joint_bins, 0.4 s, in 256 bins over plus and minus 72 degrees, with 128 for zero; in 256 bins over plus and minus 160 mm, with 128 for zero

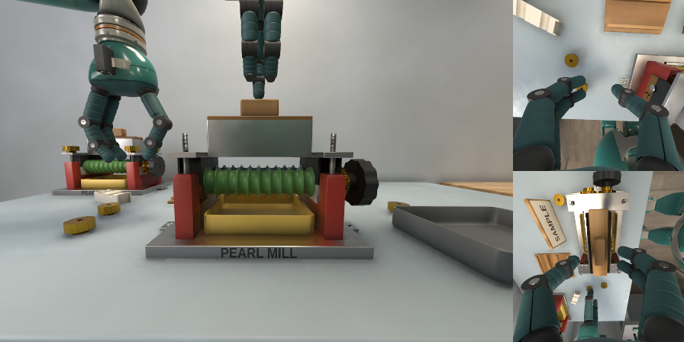R joints 140 46 -73 96 -62 99 83, 425 0 203, 0 0 -100, -100 -2 0, 55, tips 0 -37 145, 12 35 146, -12 35 146. L joints 118 77 -69 114 -73 96 -24, 455 201 110, 1 0 -100, 0 -100 0, 37, tips 0 28 146, 12 -26 146, -12 -26 147. Torso joints 379. Base. Head 1 6. Camera 187 1 106, 99 1 -10, 1 -100 0

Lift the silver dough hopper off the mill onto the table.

127 128 128 129 127 127 130 112 128 128 128 128 128 128 128 128 128 128 128 128 128 128 128 128 76 128 128 128 128 128 128 128 128 128 128 128 128 128 128 128
